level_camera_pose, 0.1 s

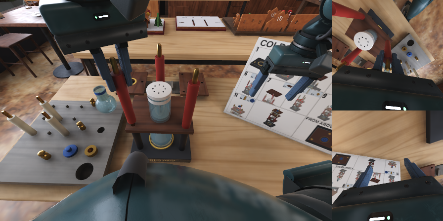R 296 254 283, -1 100 -1, -99 -1 15, 88. L -87 153 204, -1 100 0, -87 -1 -50, 21. Base. Head -11 49. Camera 1175, 0 76 65, 100 0 0
R574563321499600499401499515088 L478538301499600500413499450021 B500500500 E500500

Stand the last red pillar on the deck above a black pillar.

L478541301499600500414499450017
